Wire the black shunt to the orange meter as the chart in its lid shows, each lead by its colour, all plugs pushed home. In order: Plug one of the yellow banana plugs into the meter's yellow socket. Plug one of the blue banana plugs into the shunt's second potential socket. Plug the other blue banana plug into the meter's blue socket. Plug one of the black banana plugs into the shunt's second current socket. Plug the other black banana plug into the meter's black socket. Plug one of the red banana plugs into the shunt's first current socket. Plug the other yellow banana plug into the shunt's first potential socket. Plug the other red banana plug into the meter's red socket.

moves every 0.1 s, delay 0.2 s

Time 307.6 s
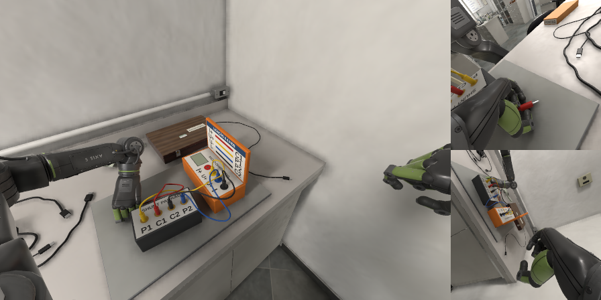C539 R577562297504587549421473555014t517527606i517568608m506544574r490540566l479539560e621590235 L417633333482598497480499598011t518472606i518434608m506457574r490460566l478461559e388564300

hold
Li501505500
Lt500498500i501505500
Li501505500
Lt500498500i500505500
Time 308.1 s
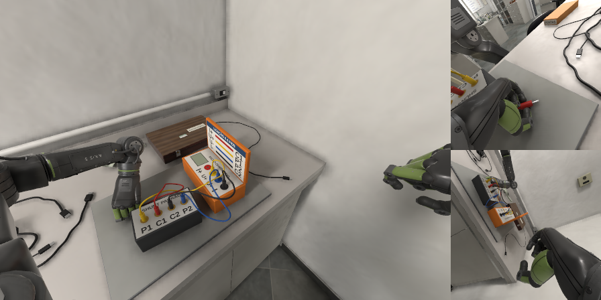C539 R577562297504587549421473555014t517527606i517568608m506544574r490540566l479539560e621590235 L418632333482598497480499598004t518467606i518439608m506457574r490460566l478461559e388564300

Lt500501499i500501499
Lt501497498i501504497m500500498r500499498l501499499
Lt501493496i502507495m500500497r500500497l501500497
Lt501492496i501508495m500500497r500500497l501500497
Lt501491496i501509496m500500497r500500497l501500497
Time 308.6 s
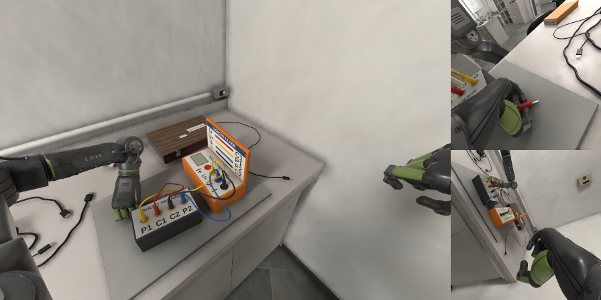C539 R577562297504587549421473555014t517527606i517568608m506544574r490540566l479539560e621590235 L417632333482598497480499598002t518467606i519443607m506457573r490460565l479461559e388564300

Lm500500497r500500497l501500498
Lm500500497r500500497l500500498
Lm500500497r500500497l500500498
hold
L501495499t501489494i503512493m500500497r500499497l500499498
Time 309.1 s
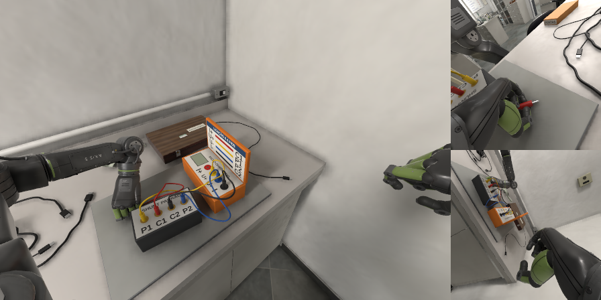C539 R577562297504587549421473555014t517527606i517568608m506544574r490540566l479539560e621590235 L417632333482598497480499598000t518465605i519443608m506457568r490460560l479461555e388564300

L502488500t501485492i503515490m500500497
L504478502500500497500
L507467505501499489500t502484492i504516490m500499498r499499499l500499499
L512461510501498482500i503516490
L516462515501498479500
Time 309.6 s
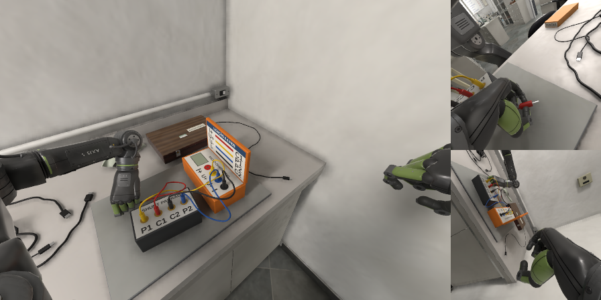C539 R577562297504587549421473555014t517527606i517568608m506544574r490540566l479539560e621590235 L419626334486599497480500598000t517465605i519444607m506457564r490459557l479460552e388563300

L520466519502499478500m500499499r500499499l500499499
L524471522502500478500
L527475523501500478500
L530479523501501479500
L532481523502501479500
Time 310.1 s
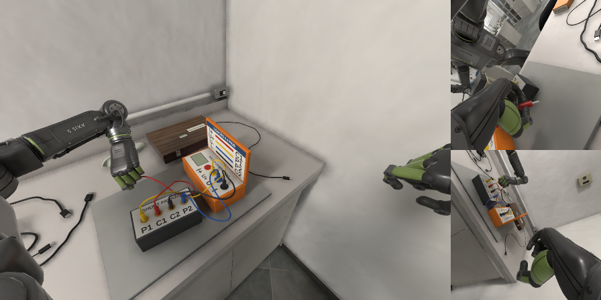C539 R577562297504587549421473555014t517527606i517568608m506544574r490540566l479539560e621590235 L431607344527596500479506598000t517465605i519444608m506455562r490458556l478458551e388560301

L534484522502501479500
L536487520502502480500
L537489519503503480500
L539491518503503480500
L541493516503503481500
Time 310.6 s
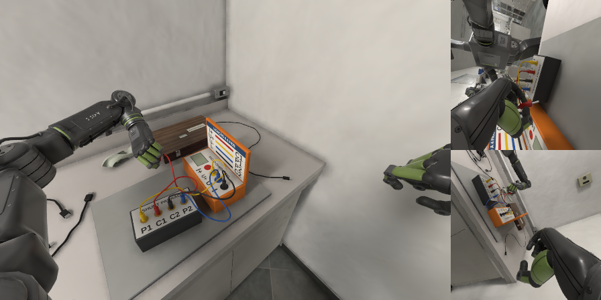C539 R576562297504587549421473555014t517527606i517568608m506544574r490540566l479539560e621590235 L451597357562578501486510598000t517465605i519444608m506455562r490458556l478458551e398562311

L542496514504504482500e527506516
L543499511504504482500
L542501509504504484500
L539505506504503489500
L531506503503502493500
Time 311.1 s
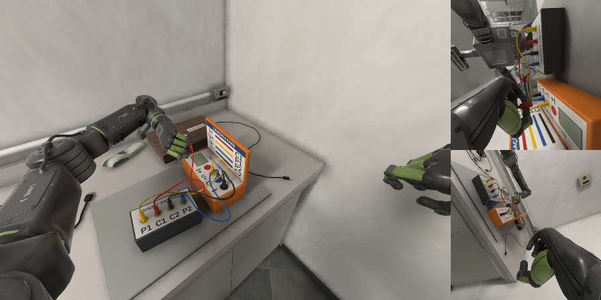C539 R576562297504587549421473555014t517527606i517568608m506544574r490540566l479539560e621590235 L472594365584555500495508600000t517465605i519444608m506455562r490458556l478458551e412566320

L519506500
L509505499
hold
hold
hold
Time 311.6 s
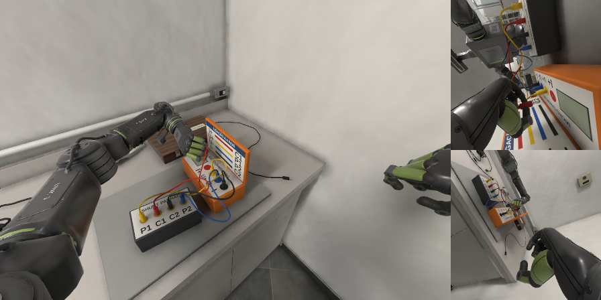C539 R576562297504587549421473555014t517527606i517568608m506544574r490540566l479539560e621590235 L486597367590544499499504600000t517465605i519444608m506455562r490458556l478458551e422570323

hold
hold
L500506498499502501500
L501513498498503502500
L501516498498502502500
L500514499
